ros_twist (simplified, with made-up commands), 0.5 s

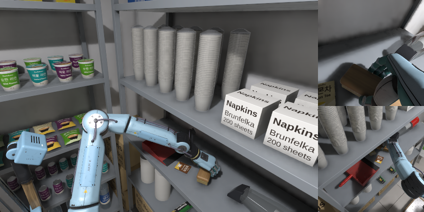R 864 -69 52, 33 15 -93, 54 -84 6, 54, tips 15 10 124, 21 80 125, 3 78 126, -12 76 122, -27 75 110. Camera 229 -498 741, 54 72 -43, 80 -60 1

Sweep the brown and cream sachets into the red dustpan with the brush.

twist: {linear: {x: 0.022, y: 0.009, z: -0.001}, angular: {x: 0.00, y: 0.00, z: -0.42}}
gripper: {position: 0.039}
thumb: {thumb_x: 0.000, thumb_y: 0.000, thumb_z: 0.000}
index: {index_x: 0.000, index_y: 0.000, index_z: 0.000}
middle: {middle_x: 0.000, middle_y: 0.000, middle_z: 0.000}
ring: {ring_x: 0.000, ring_y: 0.000, ring_z: 0.000}
little: {little_x: 0.000, little_y: 0.000, little_z: 0.000}
